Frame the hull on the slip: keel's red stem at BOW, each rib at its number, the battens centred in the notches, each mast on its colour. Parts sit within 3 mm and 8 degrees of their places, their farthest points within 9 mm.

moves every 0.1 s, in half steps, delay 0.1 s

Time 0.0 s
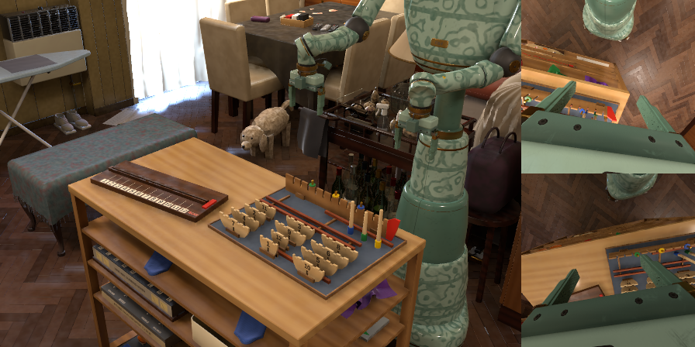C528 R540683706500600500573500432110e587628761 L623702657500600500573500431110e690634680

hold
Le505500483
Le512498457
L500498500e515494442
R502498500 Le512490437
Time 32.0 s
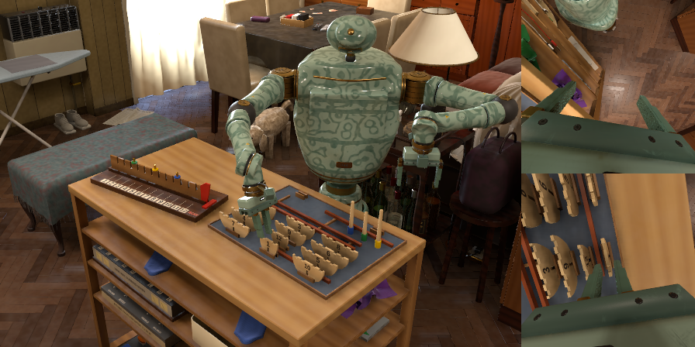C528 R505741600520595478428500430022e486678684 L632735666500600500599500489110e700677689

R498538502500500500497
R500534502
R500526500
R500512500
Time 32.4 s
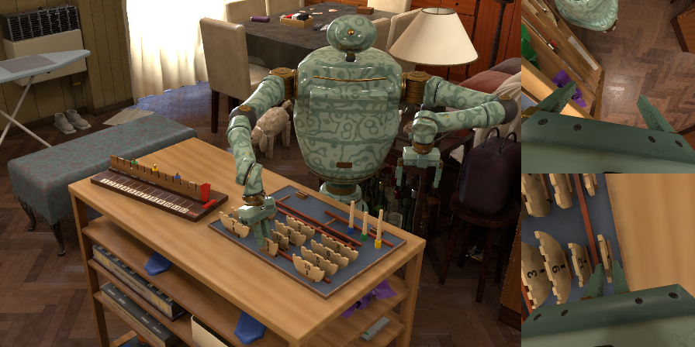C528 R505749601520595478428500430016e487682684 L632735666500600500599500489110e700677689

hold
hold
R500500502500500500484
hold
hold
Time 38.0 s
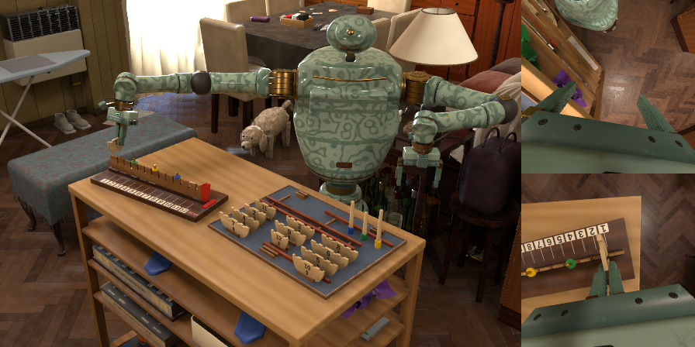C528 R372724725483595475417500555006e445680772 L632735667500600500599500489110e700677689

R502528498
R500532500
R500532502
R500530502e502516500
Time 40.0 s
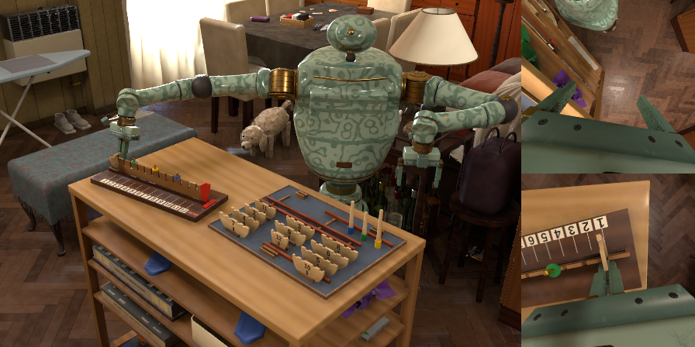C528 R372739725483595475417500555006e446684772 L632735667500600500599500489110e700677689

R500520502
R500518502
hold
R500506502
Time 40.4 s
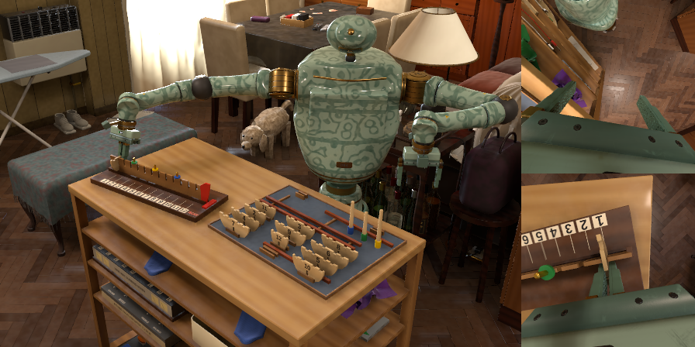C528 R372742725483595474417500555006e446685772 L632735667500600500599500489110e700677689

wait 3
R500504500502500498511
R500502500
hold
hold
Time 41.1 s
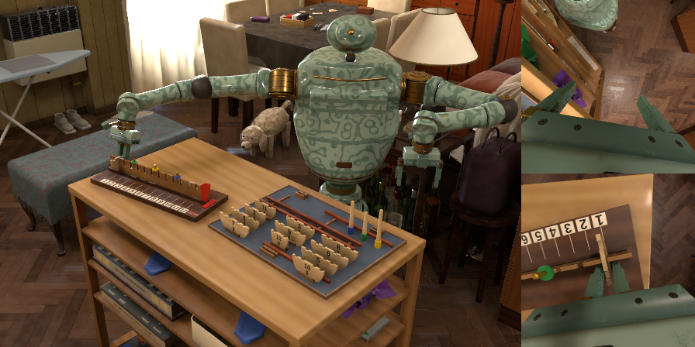C528 R372743725484595475417500555017e445685772 L631736667500600500599500489110e700677689

hold
R500498502
hold
hold
R500482500
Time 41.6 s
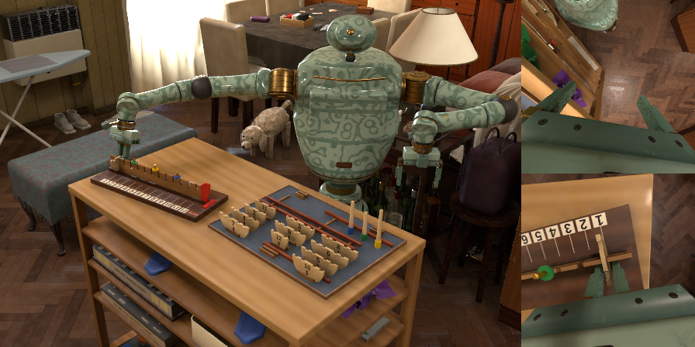C528 R372742725484595475417500555017e445685771 L631735666500600500599500489110e700677689

R502462500
R507440497500498500500
R517424491500496500500
R542428474500488500500e503496518
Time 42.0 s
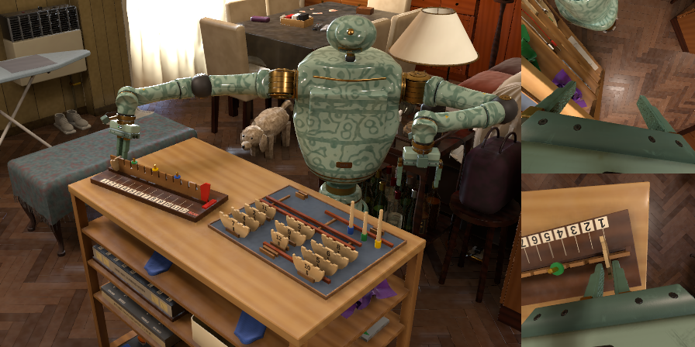C528 R373735725484595475416500555017e445683773 L631735666500600500599500489110e700677689

R565446457500480500500e507504523
R579470446500474500500e508508523
R589490442500472500500e506506519
R591500442500470498500e504506511
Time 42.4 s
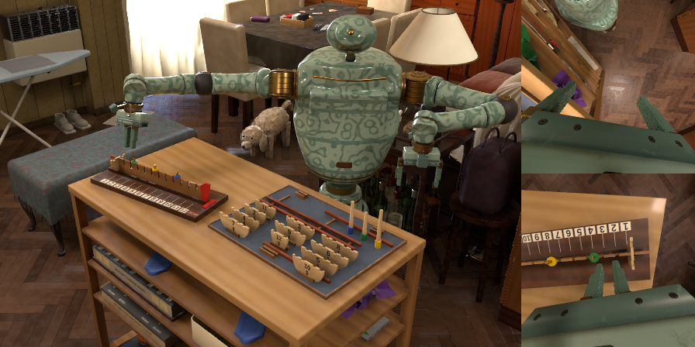C528 R385723716487595473410499543017e447683777 L632735666500600500599500489110e700677689

R593502441500470498500e503508506
R592502439500470498500e500502498
R592500439500472498503e496498489
R594500439500472498500e495498485
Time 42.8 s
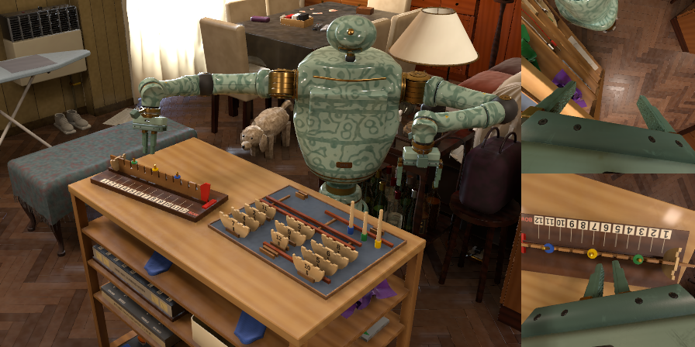C528 R405723703493595471402499522017e447684779 L632735667500600500599500489110e700677689

R593502441500470498500e494498479
R593502441500470498500
R594500439500470498500
R594500439500470498500
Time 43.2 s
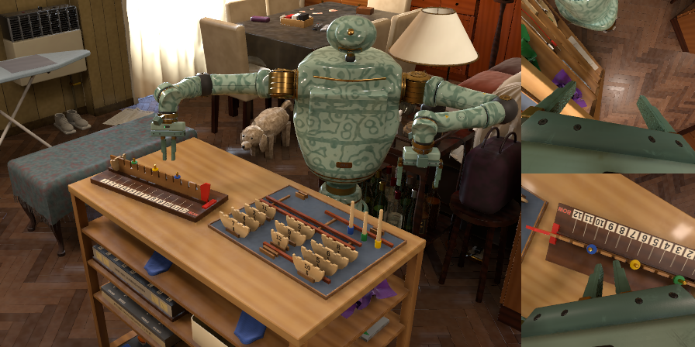C528 R425723690499595470400499500020e446683774 L632735667500600500599500489110e700677689

R592500439500470500500
R591502442500472498500
R593502443500472498500
R593500441498470498500
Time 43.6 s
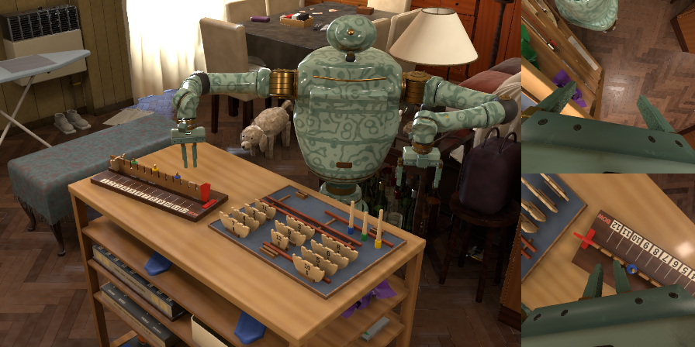C528 R445723676506596472402500478020e444678764 L632735667500600500599500489110e700677689

R591498442498470498500
R591500442500470500500
R591500442500472500503e507470419
R593500441500472498500e513468418
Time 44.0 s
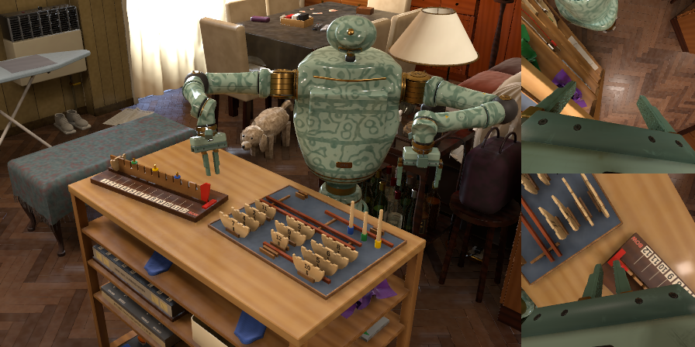C528 R465723663512596474410500457020e443673749 L632735667500600500599500489110e700677689

R591500444498472498500e518472415
R589512444498472500500
R580524448500474500500
R560546462500480498500
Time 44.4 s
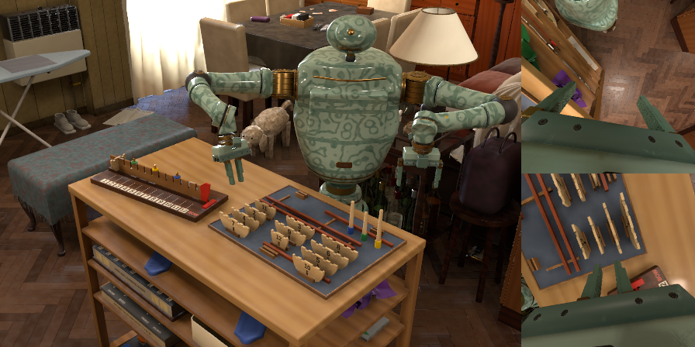C528 R485725650517596477421500439023e447667730 L632736666500600500599500489110e700677689

R536564477498488498500
R516556489
R504540497
R498520502
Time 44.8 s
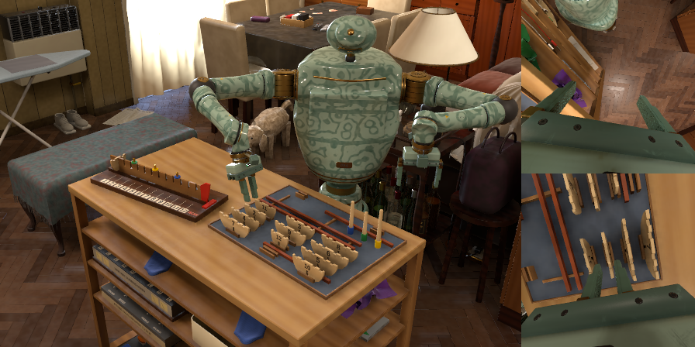C528 R494736644520596479428500431023e451670720 L631735666500600500599500489110e700677689

hold
hold
R500500500
hold
hold
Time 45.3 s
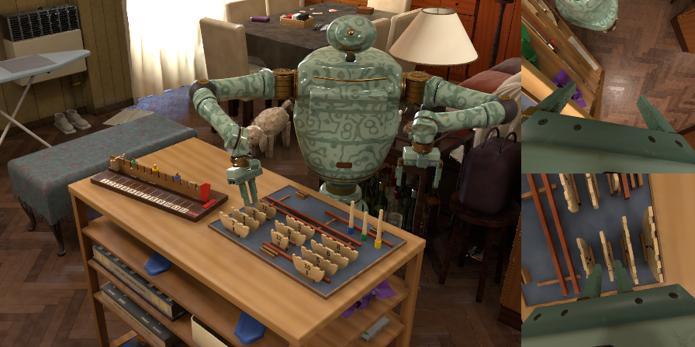C528 R494739644520595478428500431023e451671720 L632735666500600500599500490110e700677689

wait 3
R500510500
R500524500500500500496
R500534500
R500538502
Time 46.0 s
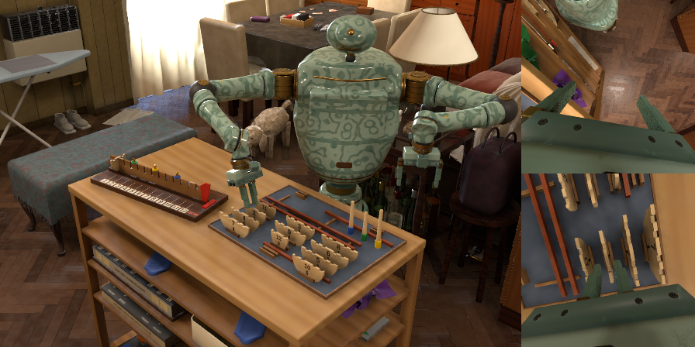C528 R494742644520595479428500431018e451672719 L632735666500600500599500489110e700677689

R500534502500500500500
R498526502
R500512500
R500502500500500500497
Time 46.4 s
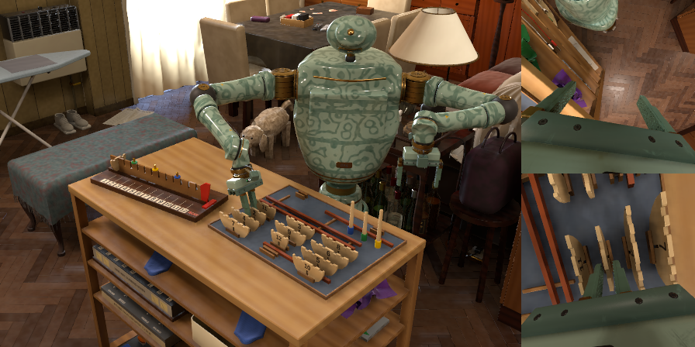C528 R494749644521596479428500431019e451675718 L632735666500600500599500489110e700677689

hold
R500498502500500500485
hold
hold
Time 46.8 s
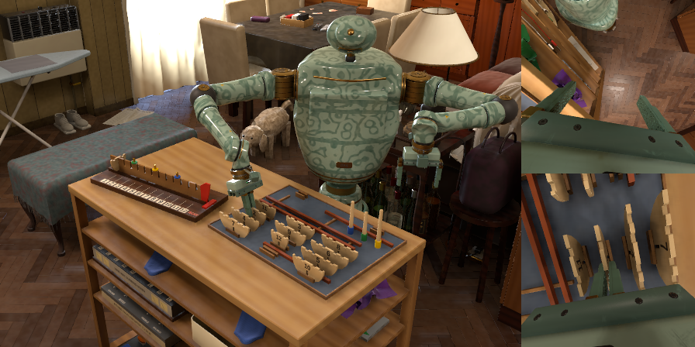C528 R494750644521596479428500431005e452675718 L632735666500600500599500489110e700677689

hold
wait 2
R500484500
R500464500
R496440503
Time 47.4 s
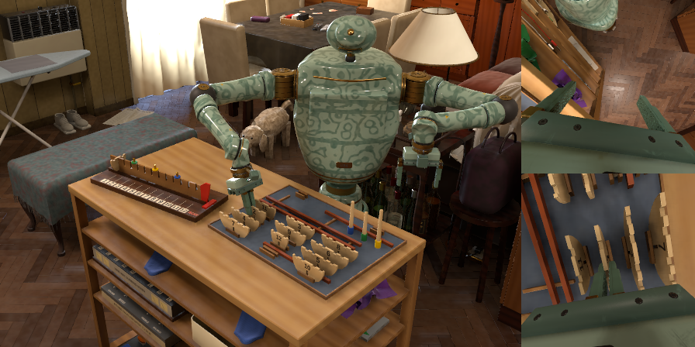C528 R494747644521596479428500431006e451675718 L632735666500600500599500489110e700677689

R491422508500502500500e493466518
R475416519500510500500
R455424531502516500500
R433446544502522500500
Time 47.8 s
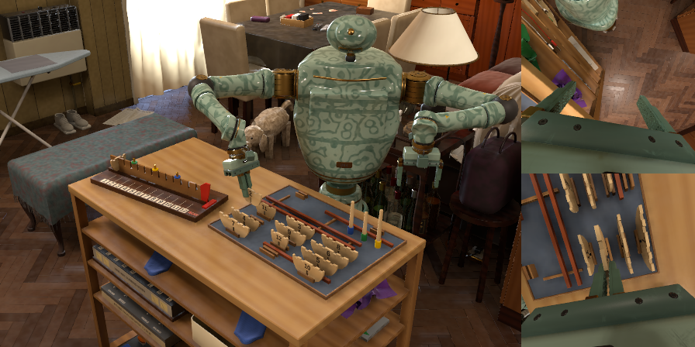C528 R490731647519595477424500435006e449669723 L632736666500600500599500489110e700677689

R420468552500526500500
R413478556500528500500
R411482558502530500500
R413486558502530500500
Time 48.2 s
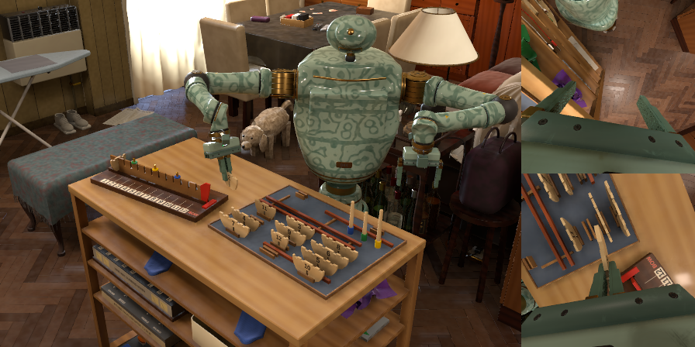C528 R472723658515595474413500451006e444670740 L632735667500600500599500489110e700677689

R411486556500530502500
R409486556500530502500
R411486558500530502500
R411486558502530502500
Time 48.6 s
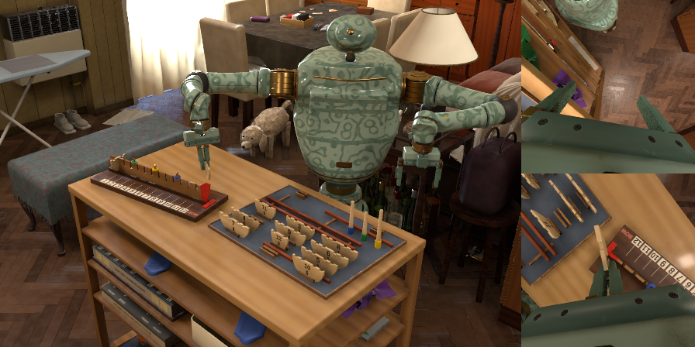C528 R453720671509595471404500472006e443675757 L632735666500600500599500490110e700677689

R411486558502530500500e509526547
R409486558500530500500e508530543
R411486558500530502500e508520539
R411486558500530502500e508512533
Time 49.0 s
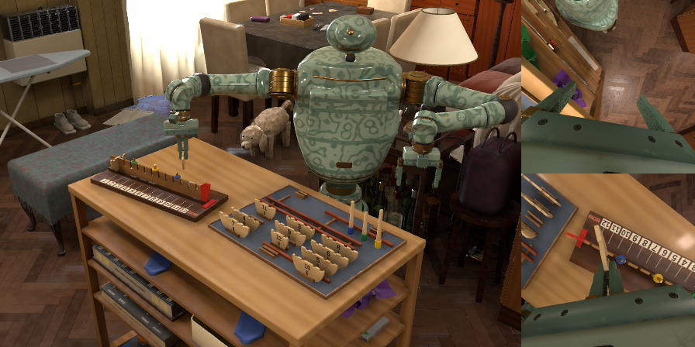C528 R434717683503595470400501494006e444681768 L632735666500600500599500489110e700677689

R411486558502530502500
R409484558502530502500
R409486558500530502500
R409484558500532502500
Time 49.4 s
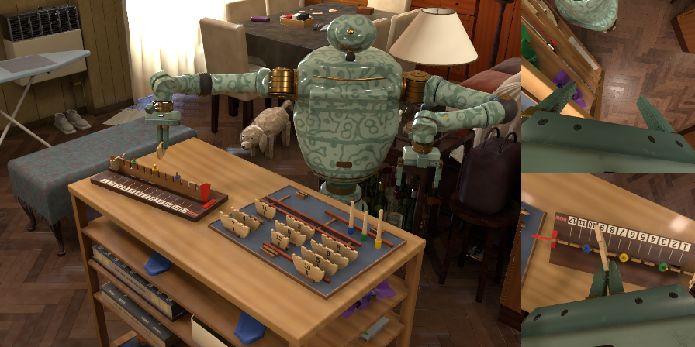C528 R415713696496595470401501516006e446683775 L632736667500600500599500490110e700677689

R412484560500530502500e501500504
R412484560500530502500e497498496
R411488558500530502500e497492494
R413500558502530502500e496490489
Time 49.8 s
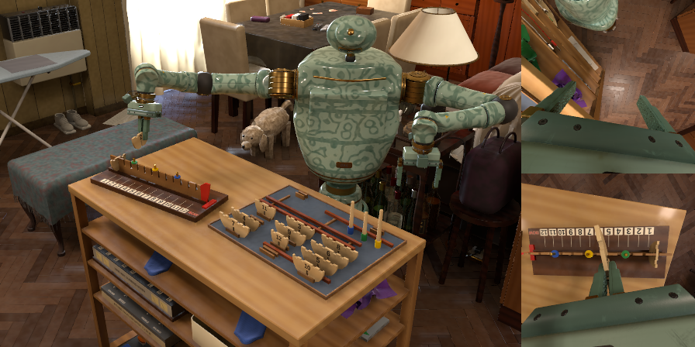C528 R396710709489595472408501538006e446683776 L632735666500600500599500489110e700677689

R417516555502528502500
R437540541500520502500
R462560526500512502500
R482554514
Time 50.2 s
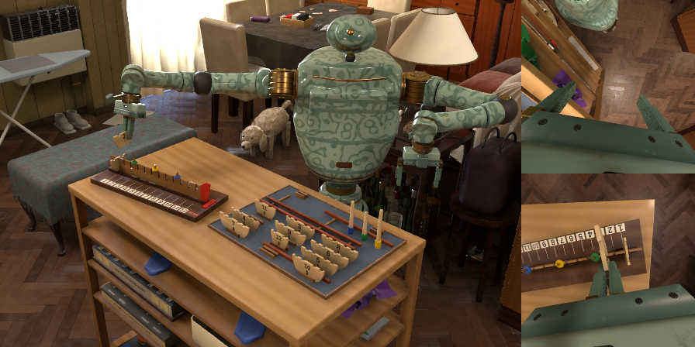C528 R381716719485596474416501554006e446681774 L631735666500600500599500489110e700677689

R494538503500502502500
R498518500
hold
R500500502
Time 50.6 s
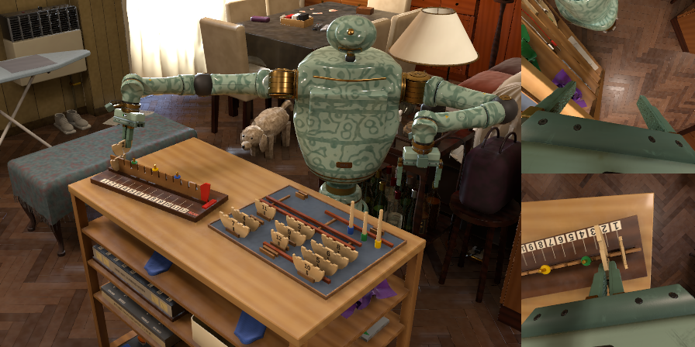C528 R379723720484595475417500555006e446683775 L632735666500600500599500489110e700677689

hold
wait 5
R500514500
R500528500
R500532502e502516502
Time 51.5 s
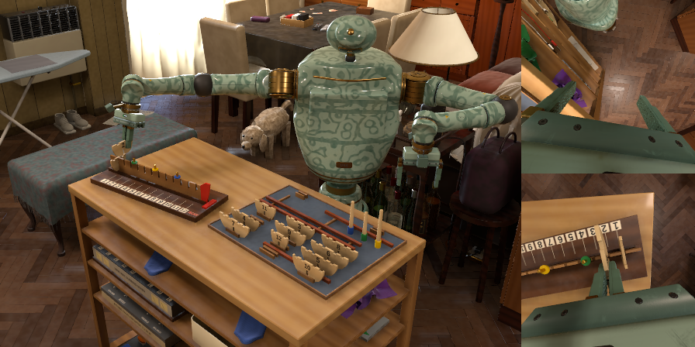C528 R379725720484595475417500555006e446684776 L632735667500600500599500489110e700677689

R500530502
R500530502
R500530500
R500530500
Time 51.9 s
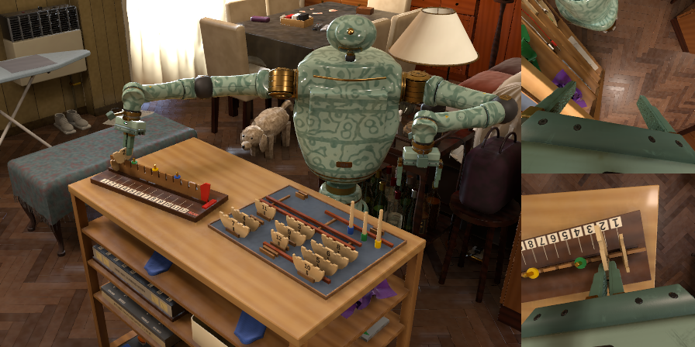C528 R379732720484595475417500555006e447686776 L632735667500600500599500490110e700677689

R500530502
R500518502
hold
hold
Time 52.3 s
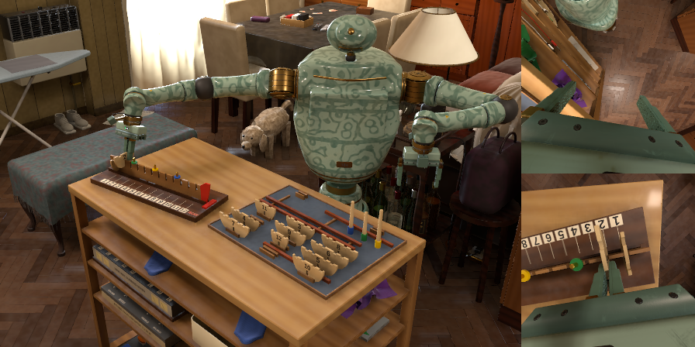C528 R379736720483595474417500555006e447687776 L632735667500600500599500489110e700677689

hold
R499508504
R497508507
R496504501
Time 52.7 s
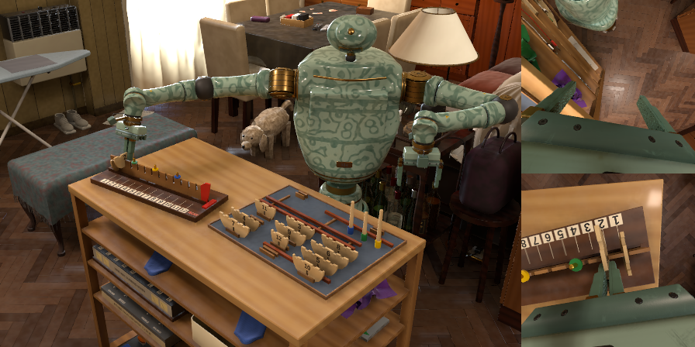C528 R379736720483595474417500555006e447687776 L632736667500600500599500490110e700677689

R496502499
R499502496
R506502497
R507502503502500500500
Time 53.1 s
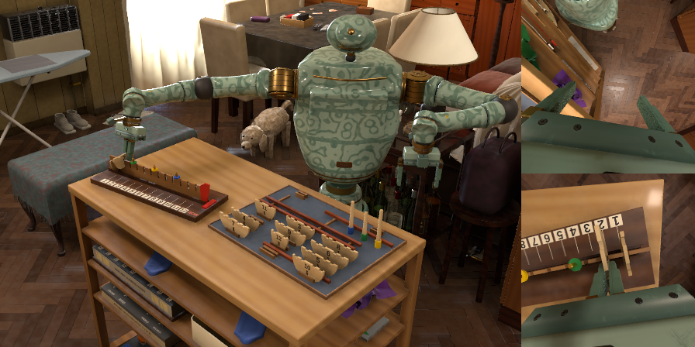C528 R379737720483595475417500555006e447687776 L632735667500600500599500489110e700677689

R505502507
R501504504
R498504500
hold
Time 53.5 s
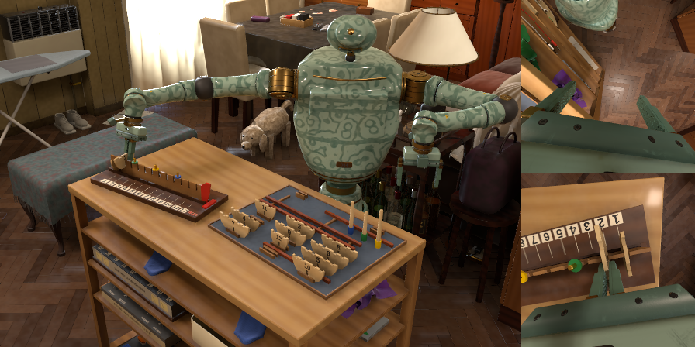C528 R379737720483595475417500555006e447687777 L632735667500600500599500490110e700677689

R498502500
hold
hold
R498514502
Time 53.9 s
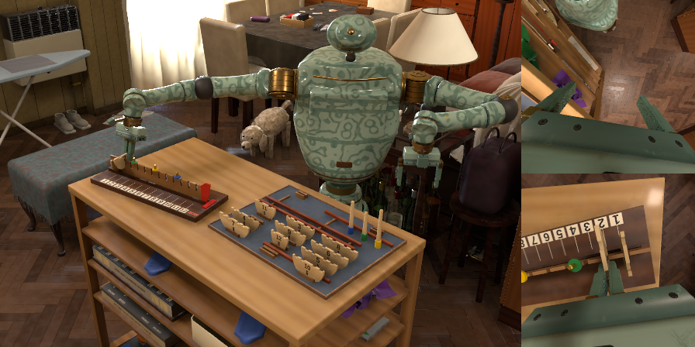C528 R379737720484596475417500555006e447687776 L632735667500600500599500490110e700677689

R498524502
R500528502
R500528502e502516498
Re502512498
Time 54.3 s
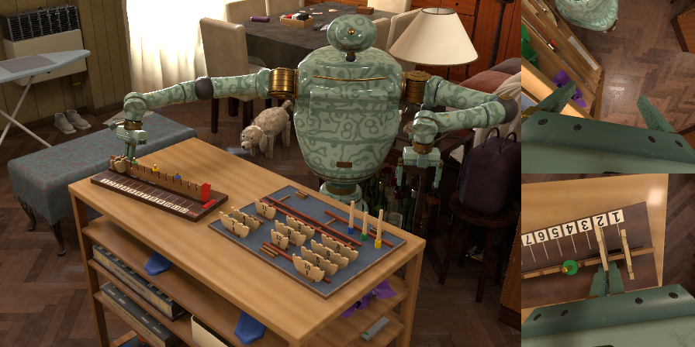C528 R379741720483595475417500555006e447688776 L632735667500600500599500489110e700677689

R500508502
hold
hold
hold
R498504502502500500511
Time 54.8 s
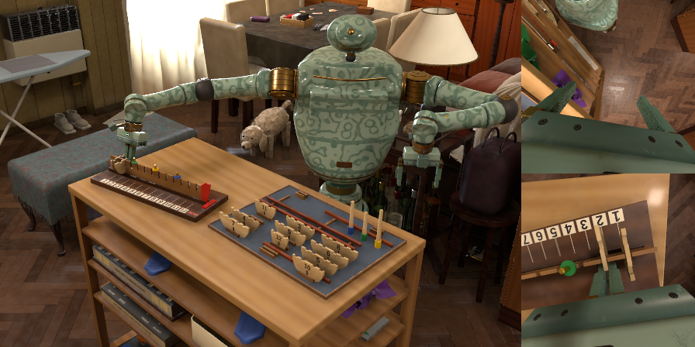C528 R379742720483595475417500555006e447689776 L632736667500600500599500489110e700677689

R498502502
hold
R502498500
hold
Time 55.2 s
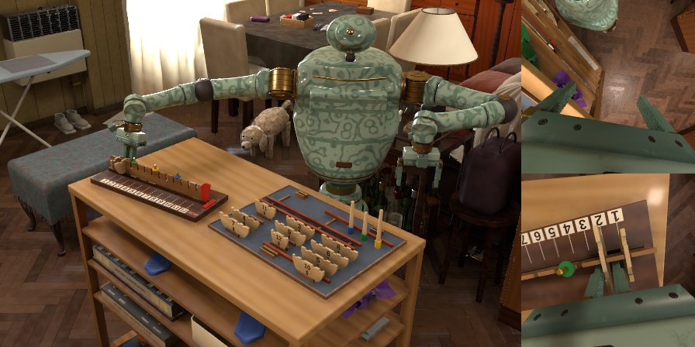C528 R379742720483596476417499555017e447689776 L631735666500600500599500489110e700677689

hold
hold
R500482500
R500460500
R506434497
